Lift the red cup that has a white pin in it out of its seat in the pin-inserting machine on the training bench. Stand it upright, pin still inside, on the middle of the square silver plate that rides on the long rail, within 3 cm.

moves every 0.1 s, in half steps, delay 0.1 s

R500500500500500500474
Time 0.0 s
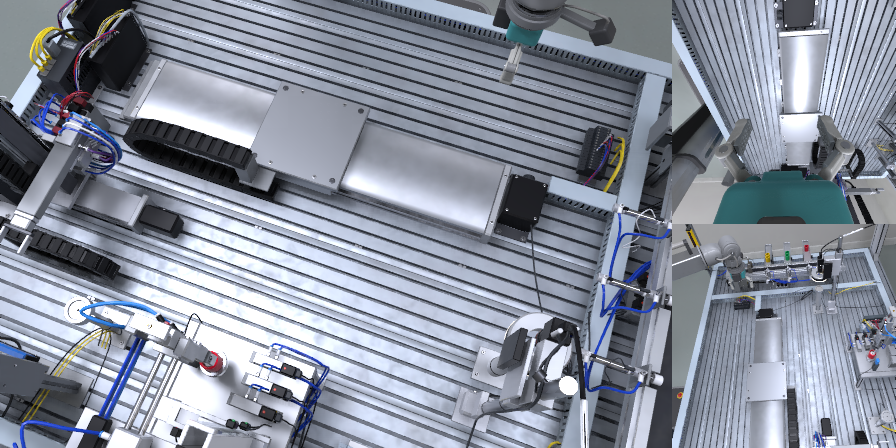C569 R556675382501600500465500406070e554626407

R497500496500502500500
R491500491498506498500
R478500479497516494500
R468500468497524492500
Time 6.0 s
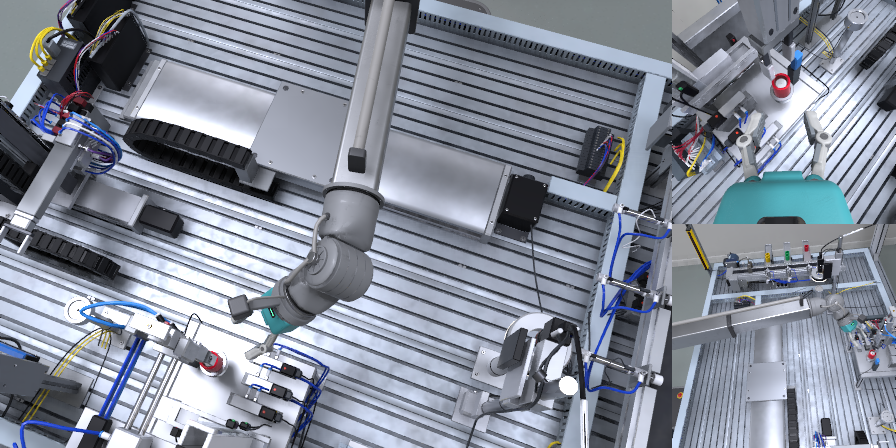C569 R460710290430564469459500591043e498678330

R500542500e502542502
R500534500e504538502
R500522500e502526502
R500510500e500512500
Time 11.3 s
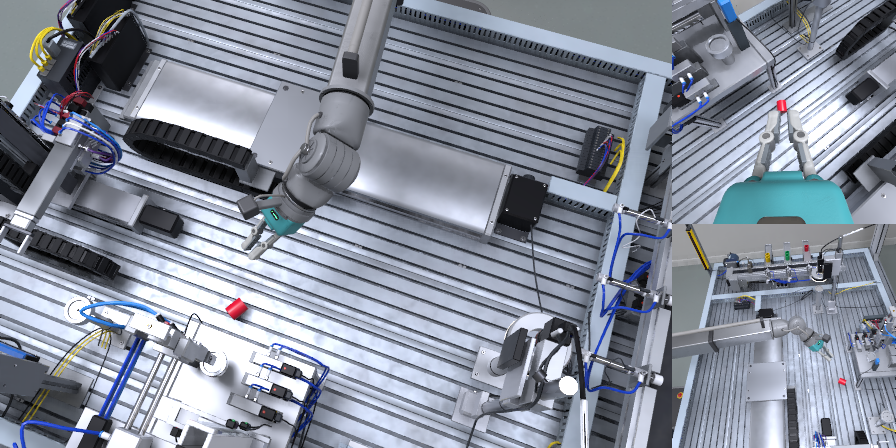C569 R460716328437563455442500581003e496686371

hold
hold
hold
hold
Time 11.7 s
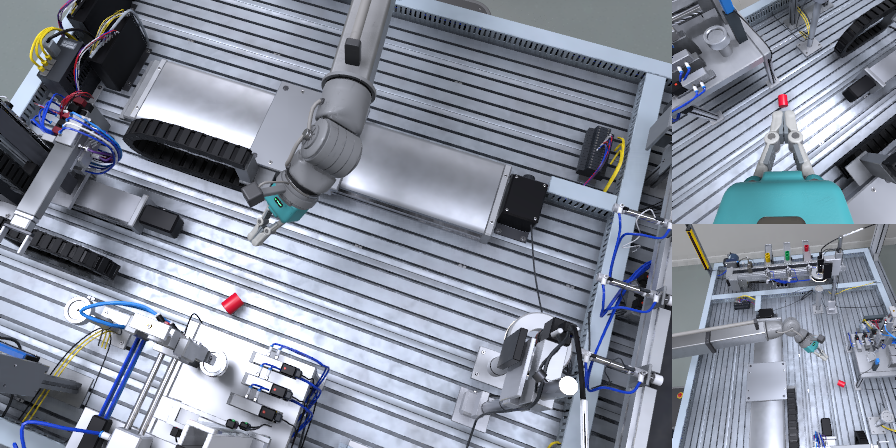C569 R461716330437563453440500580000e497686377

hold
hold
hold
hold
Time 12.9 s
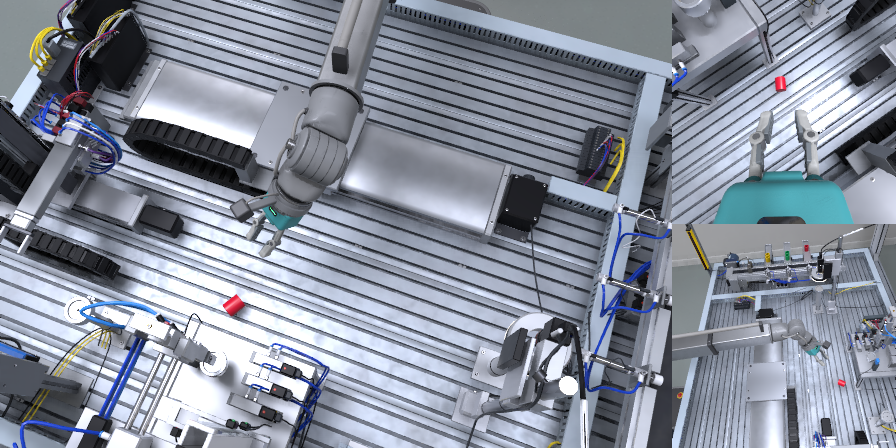C569 R461724330450577461439500579028e492686374

R500510500507498491500
R500504500
hold
hold
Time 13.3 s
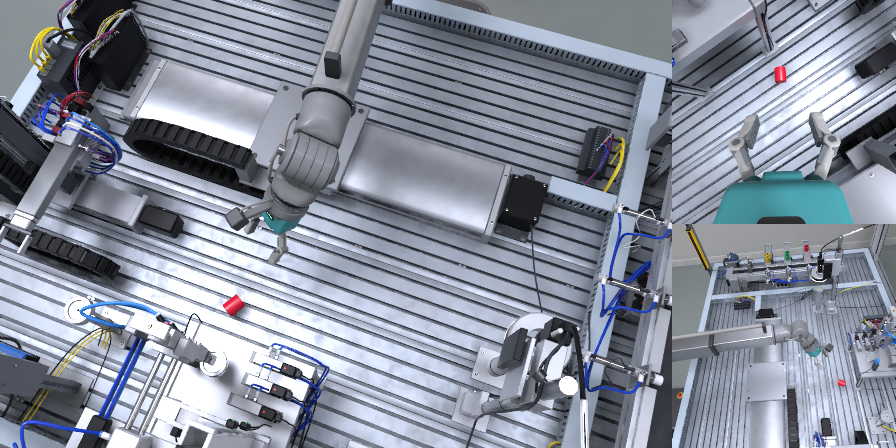C569 R461726330455582465438500579054e489686372

hold
R493500493
R486500486
R473500474
R462500463
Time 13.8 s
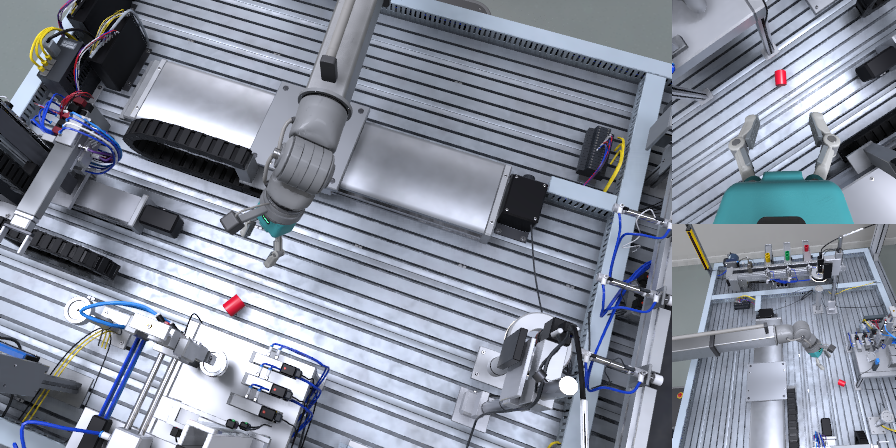C569 R459726328455582465438500579054e488686370

R453500454500498500500
R450500451
R455500456
R464500465
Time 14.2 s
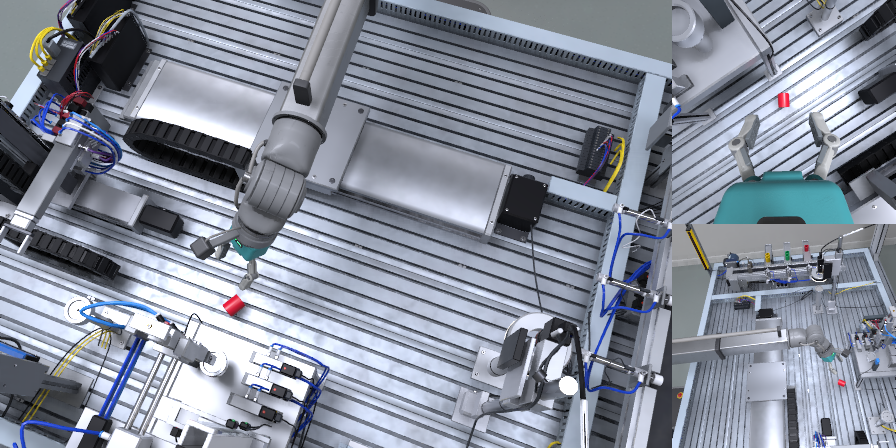C569 R448726318455582464438500578054e479686361

R477498477
R487498488
R495500495500498500500
hold
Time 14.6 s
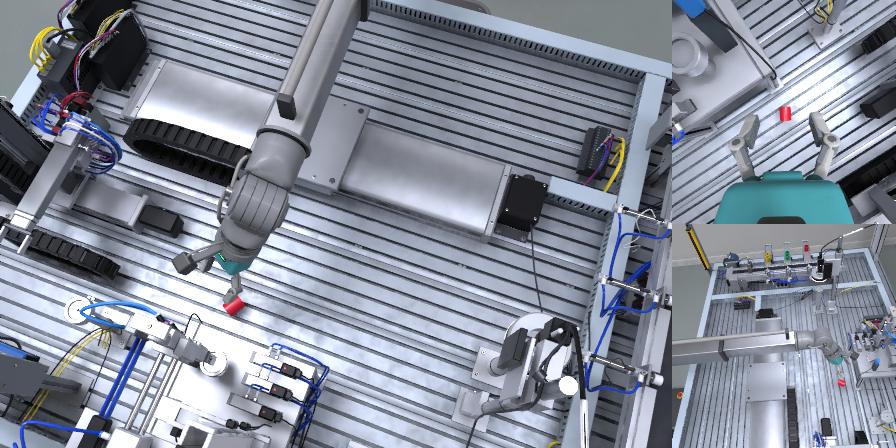C569 R444726314455582464437500578054e473686355

hold
hold
R500502500
R500512500e502512500
R500524500e500526500
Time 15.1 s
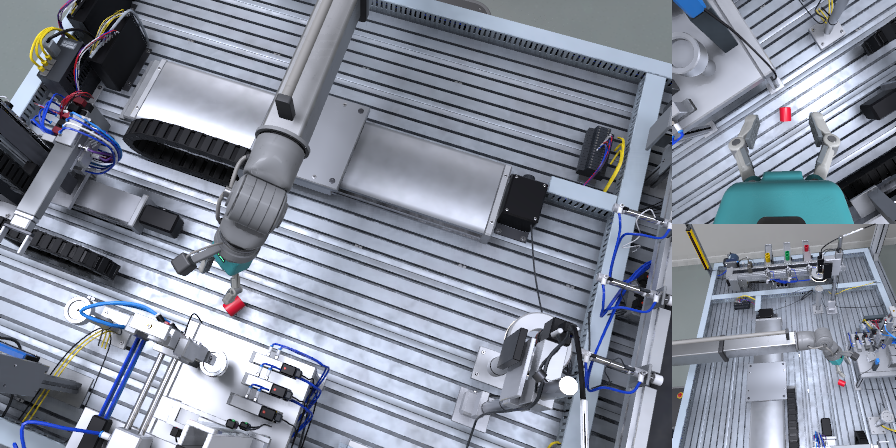C569 R444726314456582464437500578054e473686355

R500538500e500536498
R500548500e498542498
R500558500e497544496
R500556500e497544496
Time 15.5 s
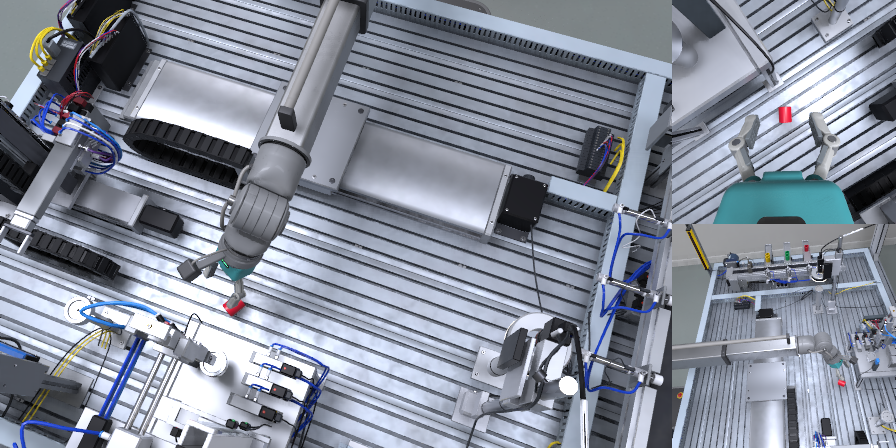C569 R444735314456583464437500578054e473693355

R500552500e500542498
R502552500e500542500
R502552500e500542498
R500550500e500542500
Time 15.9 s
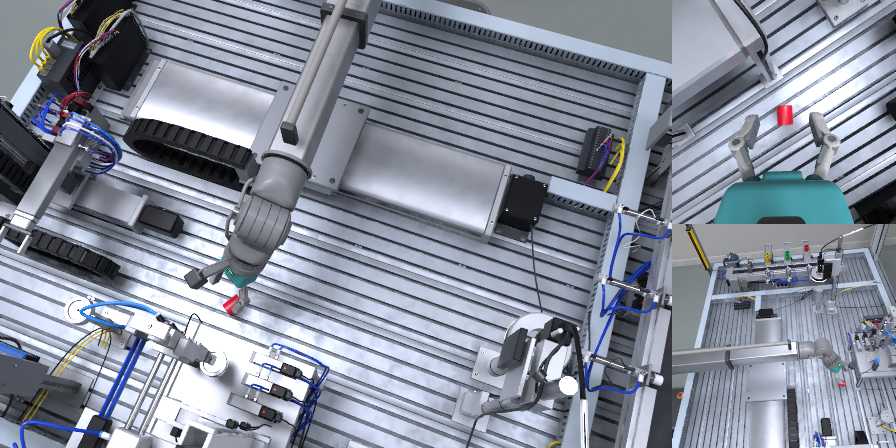C569 R444745314457583465437500578054e472703355

R500552500e498542498
R500550500e500542498
R500550500e500542498
R500548500e500542500
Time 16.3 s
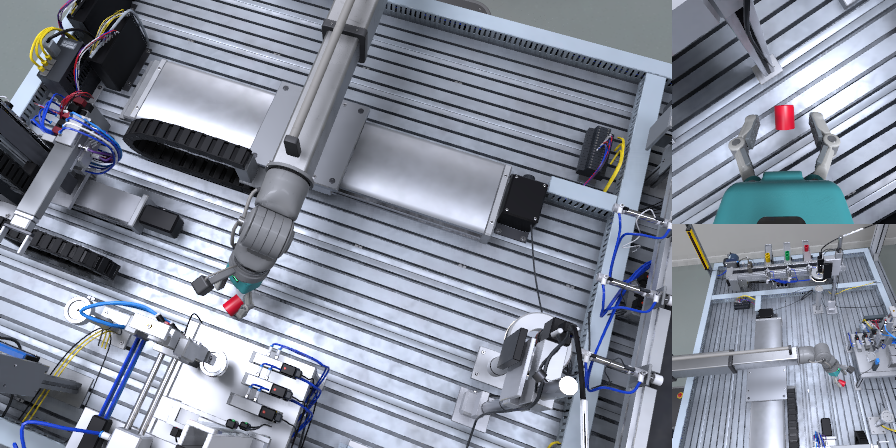C569 R444755314456583465437500578054e472713355

R500542500e504542502
R500530500e504532502
hold
hold
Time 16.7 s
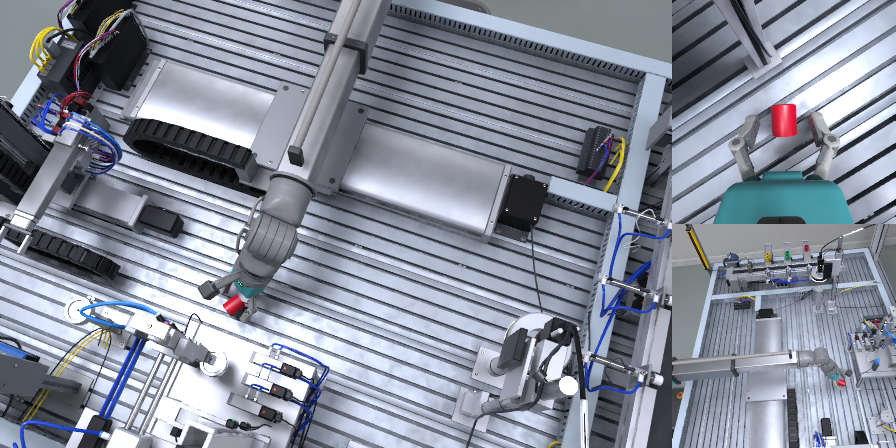C569 R444763314456582464437500578054e473723355

hold
hold
R500504498502500496460
R498506498503500494460
R498504498502500496460
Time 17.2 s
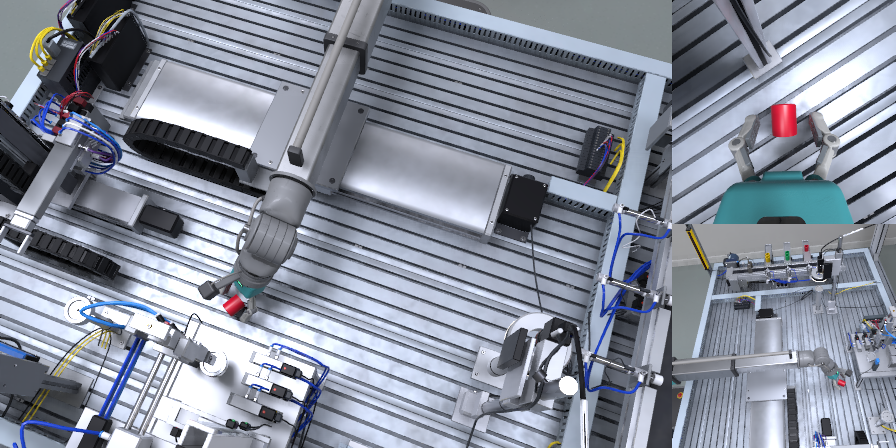C569 R444763314456583465437500578054e472723355

R500502500502500500460
R500500500500500500460
R500500500500500500465
hold
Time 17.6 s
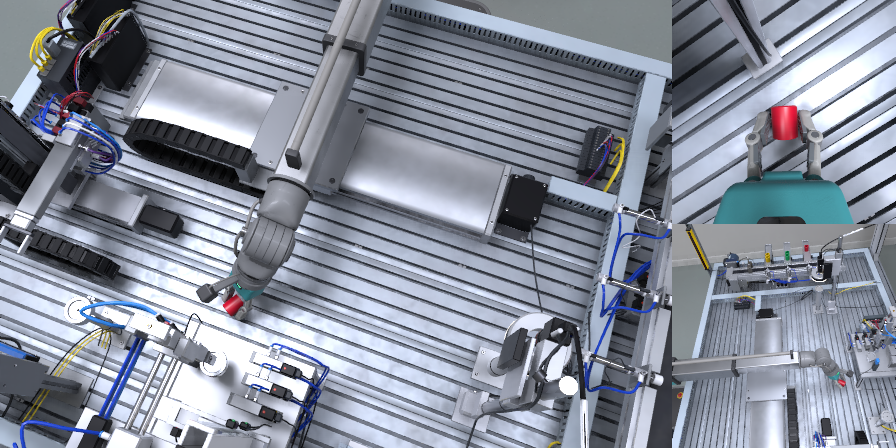C569 R443764313457584465437500578026e472723354

hold
R500496500
R500484500e500486500
R500470500e500470500
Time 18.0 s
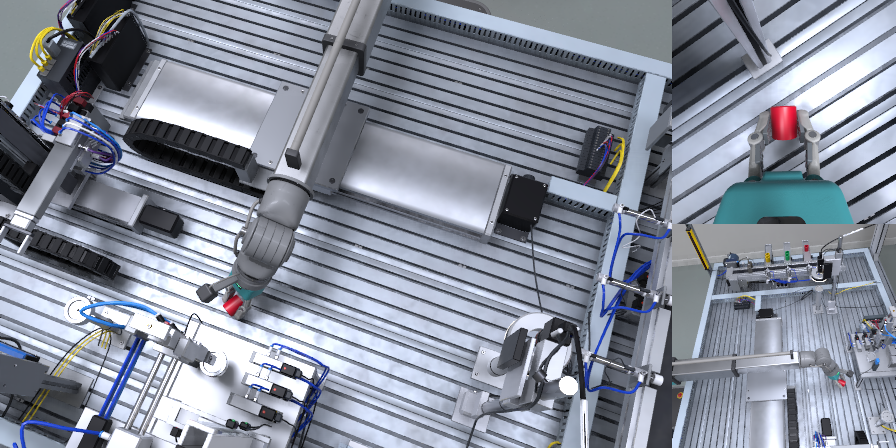C569 R443763313457584465437500578026e472723354

R500456500e502462502
R500446500e503456504
R500444500e503456504
R502446500e502458502
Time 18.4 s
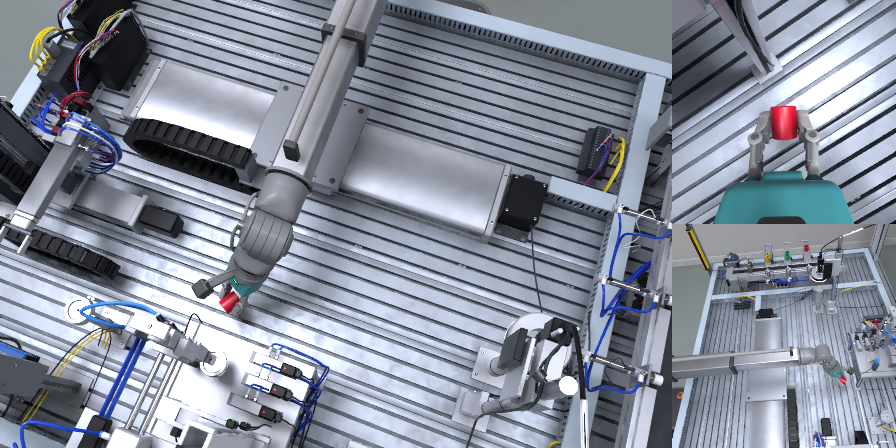C569 R443755313457583465437500578026e472714354

R500446500e502458502
R500446500e502458502
R500448500e500458502
R500448500e500458500
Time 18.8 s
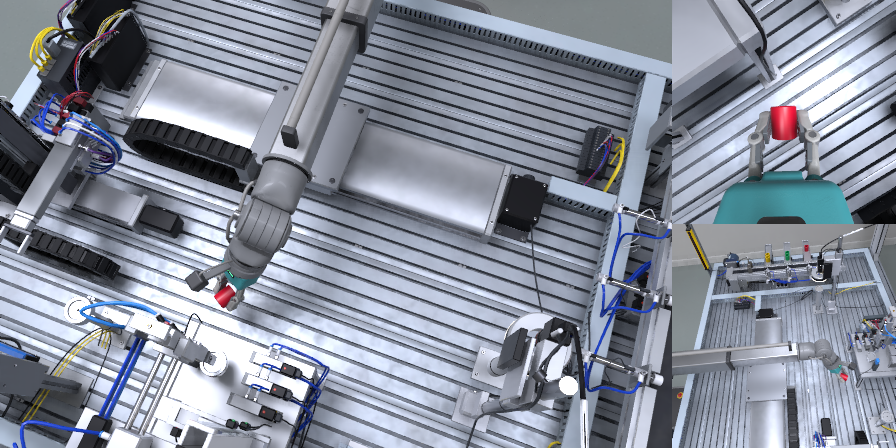C569 R443745313456583465437500578026e472704354

R500452500e498458500
R500462500e496458498
R500478500e496476498
hold
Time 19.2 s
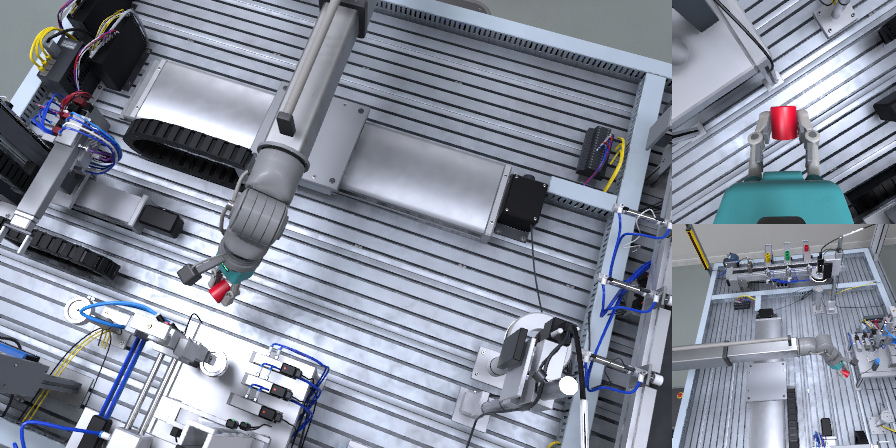C569 R443735313457583465437500578026e472695354

hold
R505500507500502500500
R510500515500506500500
R517500526500512500500
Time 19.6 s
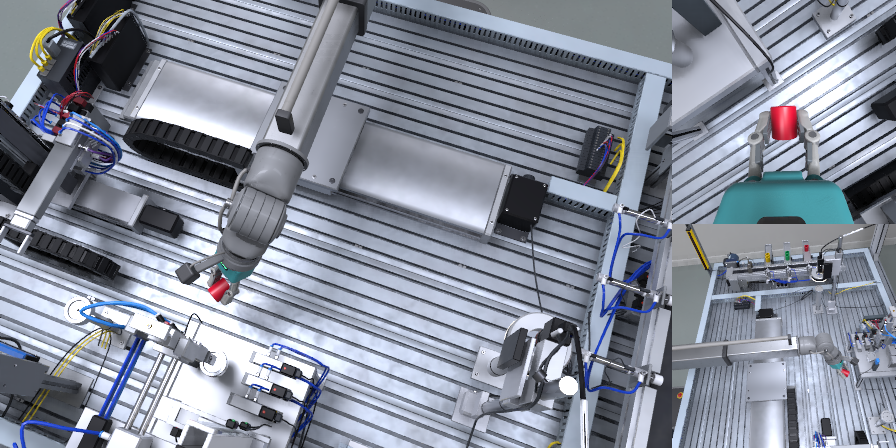C569 R444735314457584466438500578026e473694355

R523500539500516500500
R534498555500520500500
R540498567500526500500
R545498578500530500500
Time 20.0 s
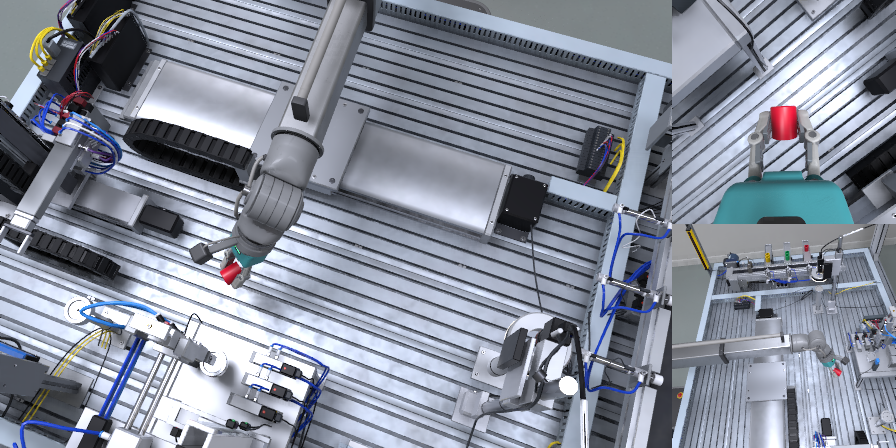C569 R450735324453584472449500586026e481694363

R546500584500532500500
R545500588500534500500
R543500590500534500500
R541500590502534500500
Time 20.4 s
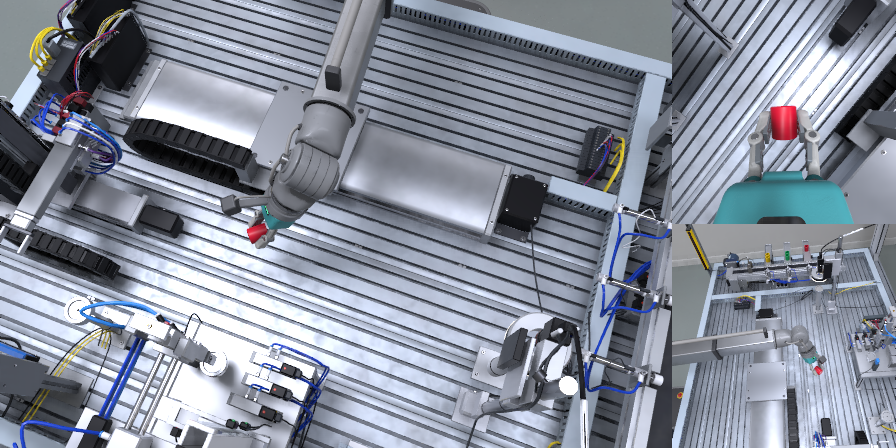C569 R459735341448584482469501595026e491694373

R541500590502534500500
R539500590500534500500
R537500593500534500500
R535500593500534500500
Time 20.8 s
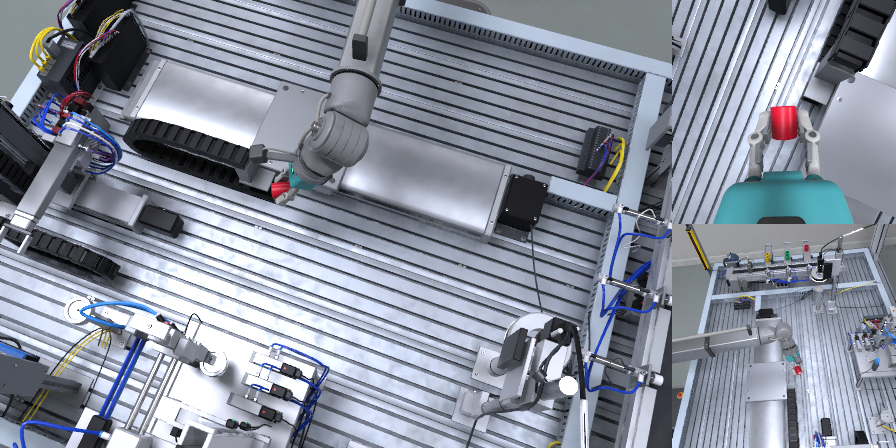C569 R468735361445584497494500600026e500694387

R533500593500534500500
R529500588500532500500
R524500580502528500500
R520500565502524498500
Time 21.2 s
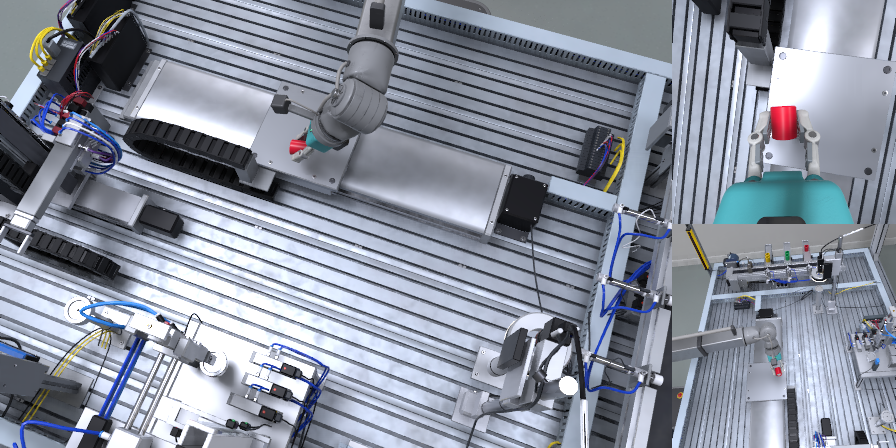C569 R476735382446584510520501598026e507694401

R514500550500518498500
R508500533500512500500
R505500521500508500500
hold
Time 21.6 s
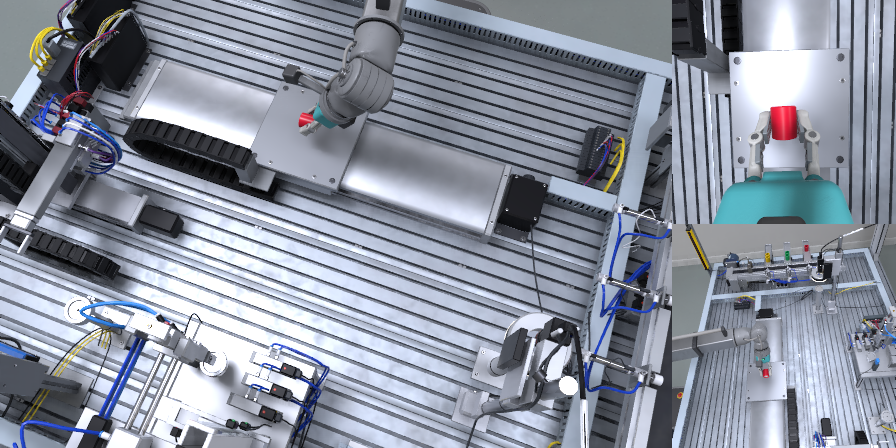C569 R479735393448584518534500594026e509694409

hold
hold
R500504500
R500516500e500518500
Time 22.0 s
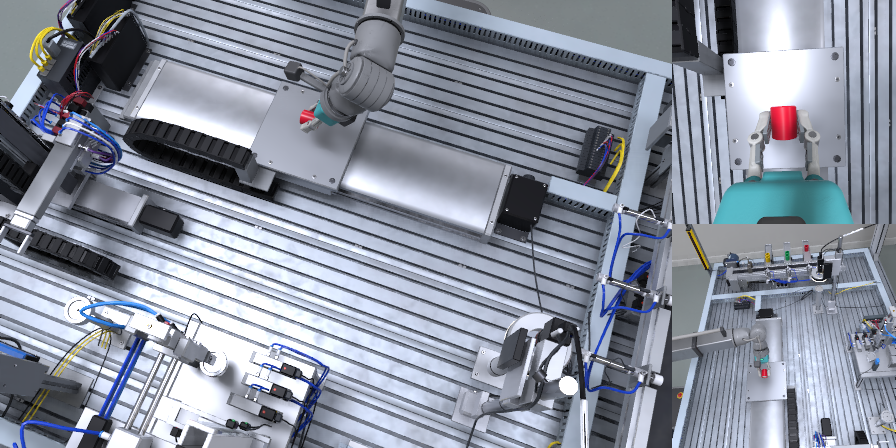C569 R479735394449584519535500594026e509694409

R500532500e500532500
R500542500e500540500
R500540500e500542500
R500528500e500530500
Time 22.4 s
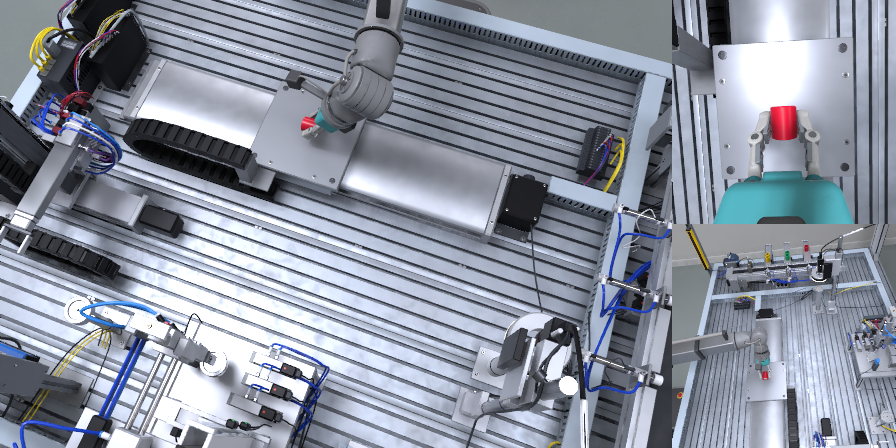C569 R479742394449584519535500594026e509700409

hold
hold
hold
R500500500
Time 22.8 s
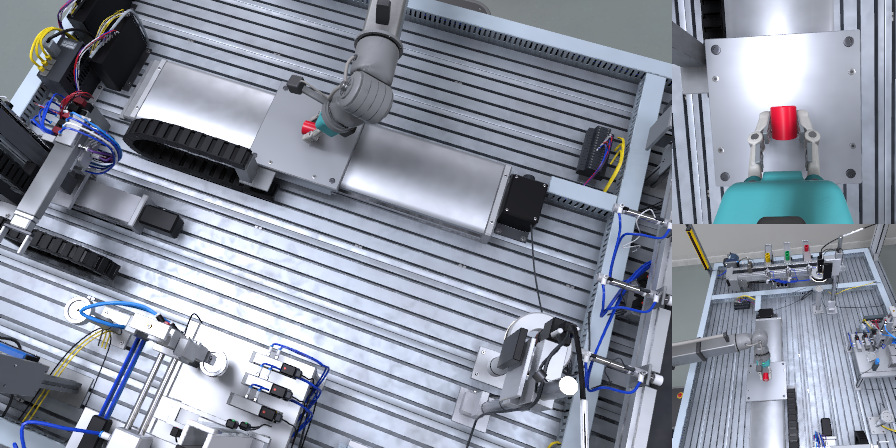C569 R479745394449584519535500594026e509704409

R500502500
R500506500
R500506500
R500506500e500508500
R500508500e500510500
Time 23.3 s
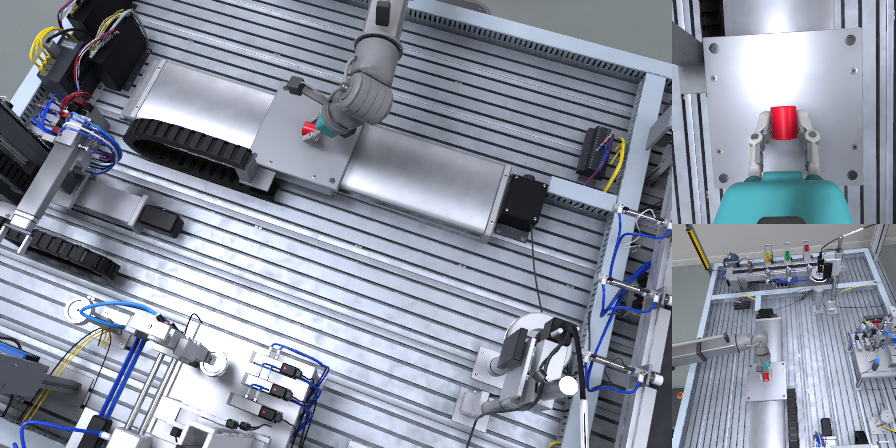C569 R479746394449584519535500594026e509705409

R500508500e500510500
R500500500e498496502
hold
hold
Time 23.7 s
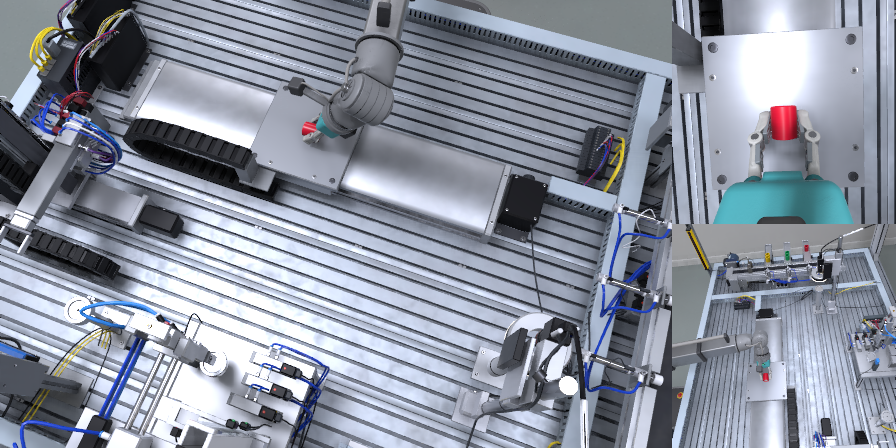C569 R479746394449584519535500594026e509705409

hold
hold
R500498500500500500526
hold
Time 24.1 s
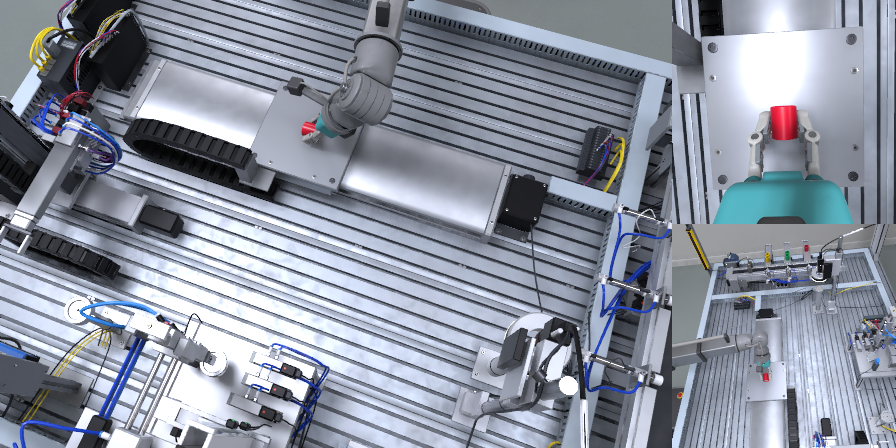C569 R479746394449584519535500594027e509705409

hold
hold
hold
hold
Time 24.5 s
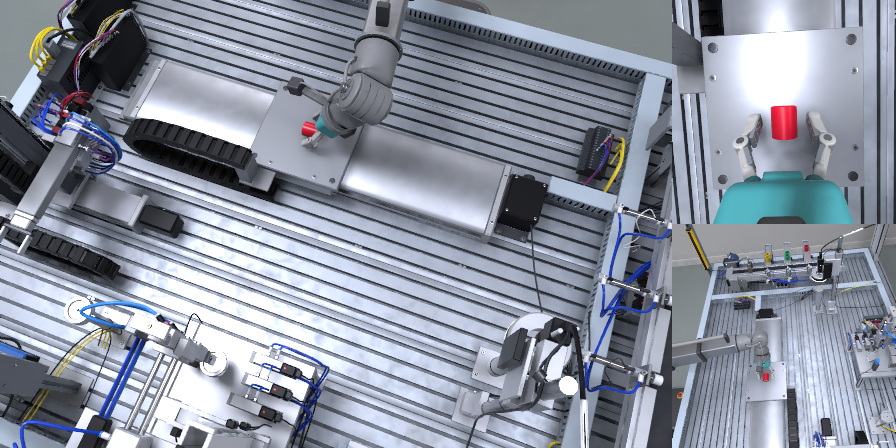C569 R479746394449584519535500594052e509705409

hold
hold
R500494500
R500482500e500482500
R500466500e500468500
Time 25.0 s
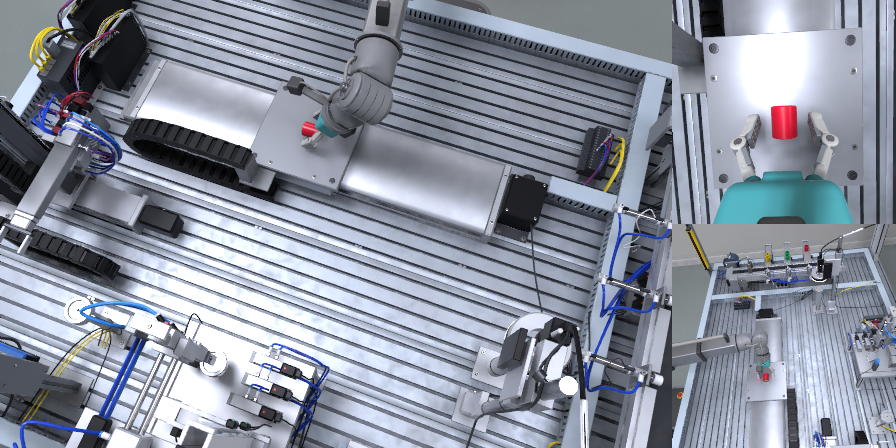C569 R479745394449584519535500594052e509705409

R500458500e500460500
R500462500e500464500
R500478500e500478500
hold
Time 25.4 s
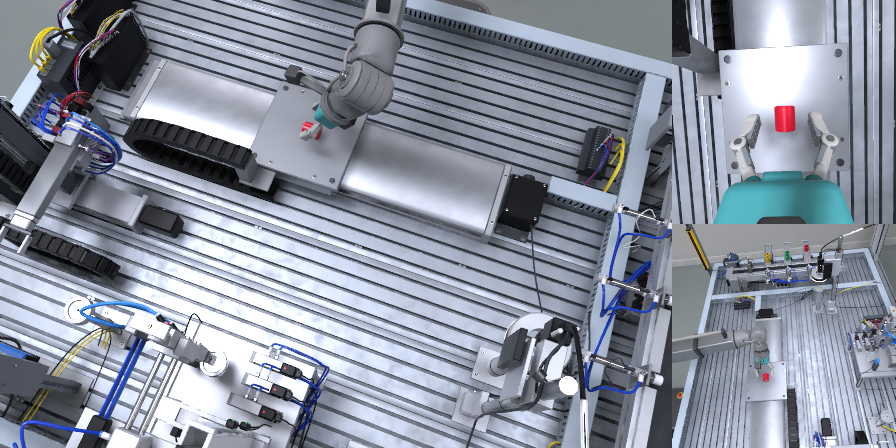C569 R479737394449584519535500594052e509697409

hold
hold
hold
R500504500499500496500
R500510500495500489500
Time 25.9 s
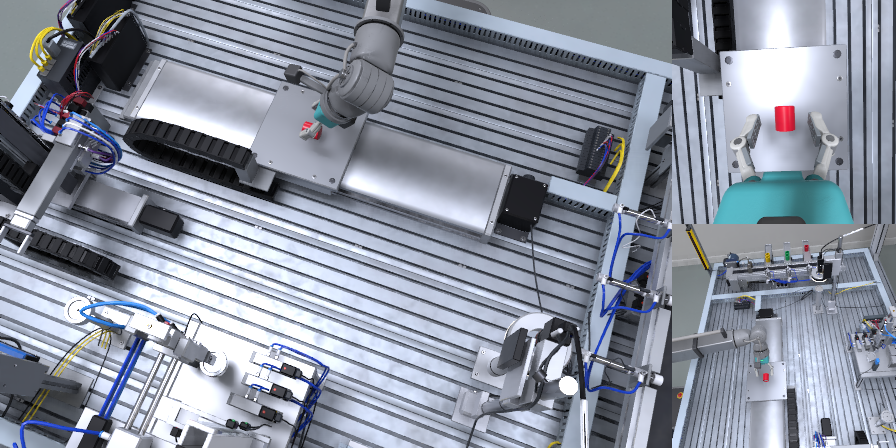C569 R479737394449584519535500594052e509696409

R498518500493500479500
R498524502490500468500
R498528502485500460500
R498524502483500456500
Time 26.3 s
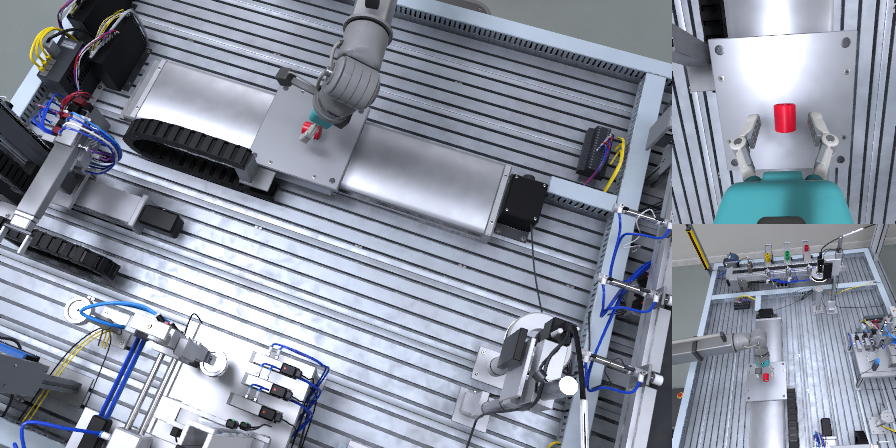C569 R479741394466593513535500594052e500696413

R496518501484500454500
R496510501482500453500
R498502502482500453500
R498494502484500454500
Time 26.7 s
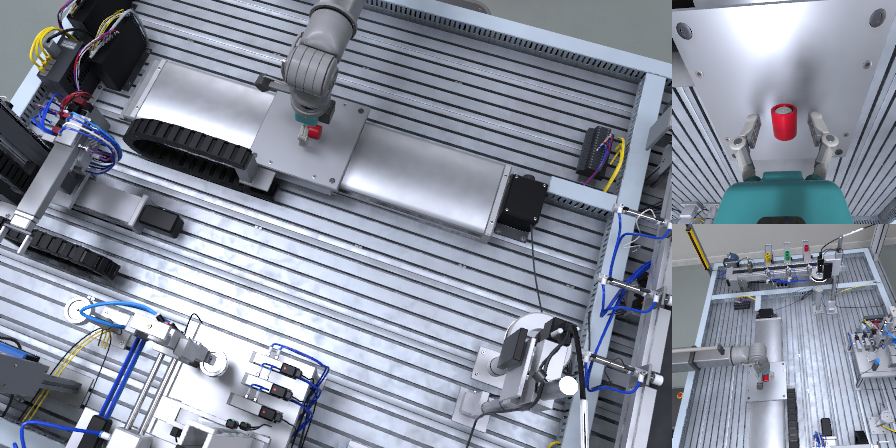C569 R478745395496600501535500594052e489696417

R496486501484500454500
R496478501484500454500
R498472502483500456500
R498466502483500458500
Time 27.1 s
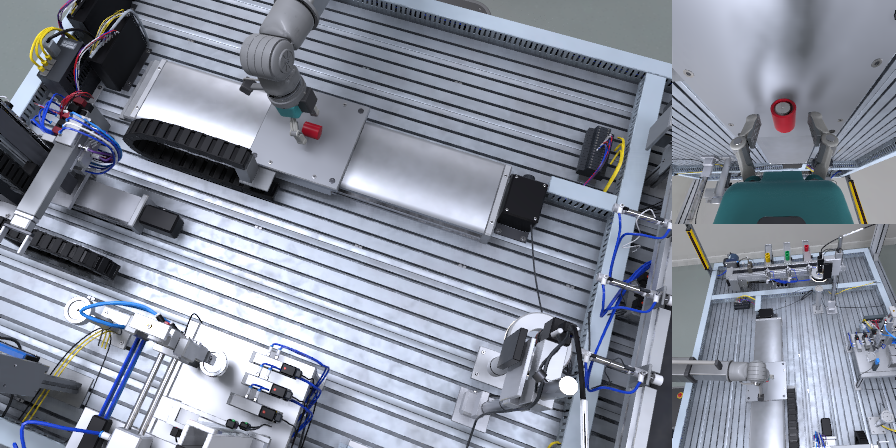C569 R478742395531594488535500594052e473696423

R498466502487500462500
R498470500490500470500
R500478500493500479500
R500486502496500487500
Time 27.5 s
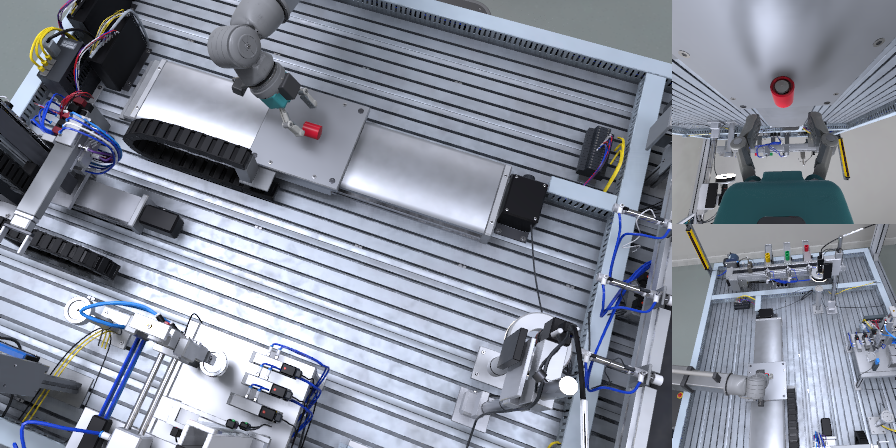C569 R477735395556580479535500594052e462696427

R500494500
hold
hold
hold
